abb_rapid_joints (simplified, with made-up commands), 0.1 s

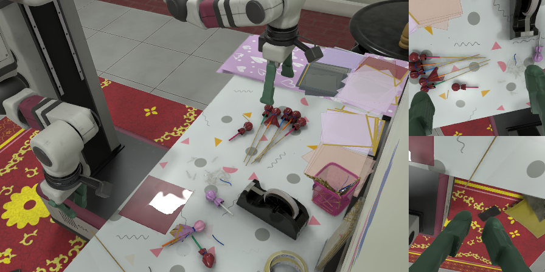R joints -10 2 109 2 -112 -2, 238 -290 162, -21 0 -98, 0 -100 0, 14. L joints 40 -8 72 -3 -111 15, 508 138 283, 0 0 -100, 0 -100 0, 100. Torso joints 597. Camera 769 -533 813, -42 59 -69, 85 52 -7
T_ROB_R: MoveAbsJ [-9.5,2.4,109.3,2.3,-112.3,-2.0], v10, fine, tool0;
T_ROB_R: g_MoveTo 14.0;
T_ROB_L: MoveAbsJ [40.5,-8.4,72.2,-2.9,-110.6,15.4], v10, fine, tool0;
T_ROB_L: g_MoveTo 100.0;
Set_torso [597.0];

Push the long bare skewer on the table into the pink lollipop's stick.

T_ROB_R: MoveAbsJ [-9.5,2.4,110.5,2.5,-113.5,-1.9], v200, fine, tool0;
T_ROB_L: MoveAbsJ [40.7,-8.3,73.0,-2.8,-111.6,15.4], v200, fine, tool0;
Set_torso [572.2];
